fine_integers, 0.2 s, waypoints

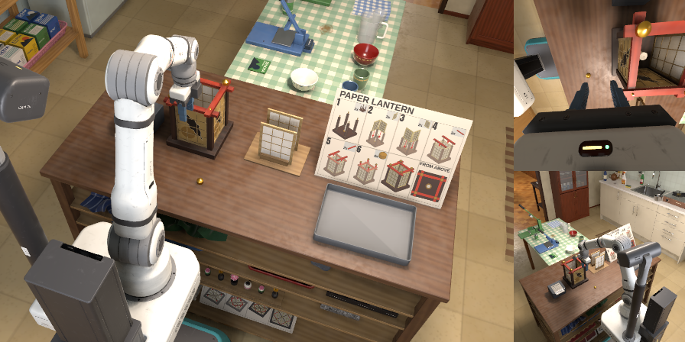R 517 72 246, 0 0 -100, 100 0 0, 40. Base. Camera -476 -407 1282, 63 16 -76, 31 -95 6
51699,7156,24564,22247,22174,19,4047,0,0,0

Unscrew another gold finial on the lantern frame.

54469,10198,29244,26878,16250,15,4047,-16,0,0
